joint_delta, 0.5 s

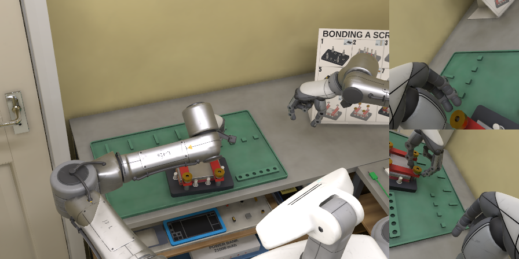R joints 81 88 -74 117 101 -49 3, 614 -313 998, 0 0 -100, 71 70 1, 27, tips 14 21 134, 16 81 135, 7 47 80, -11 43 71. L joints 79 38 -71 110 54 -68 57, 643 -52 929, 2 -1 -100, -80 60 -2, 36, tips 14 -25 134, 25 -76 135, 7 -77 135, -11 -44 71. Torso joints 622. Base. Camera -352 407 2049, 67 -27 -69, -33 -94 5

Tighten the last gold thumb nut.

R500500500500500500500499t500500500i500499500m500500500r500500500 L493502499500499512486488t500494500i500506501m500508501r500500500 B500500500
